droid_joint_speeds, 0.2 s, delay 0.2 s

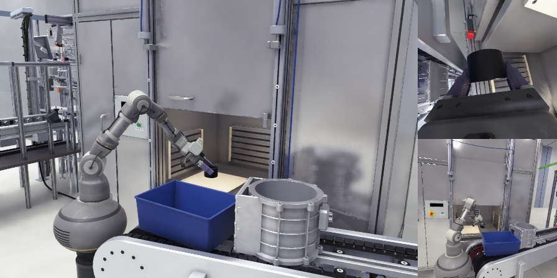R joints 48 32 26 112 -105 39 123, 513 -356 373, 36 -69 -63, 89 46 0, 74. Torso joints 10. Camera -1010 -1351 931, 81 54 -21, 56 -83 2

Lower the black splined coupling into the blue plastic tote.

[0.25, -0.27, -0.17, 0.10, 0.32, -0.07, -0.16, 0.32, 0.000]
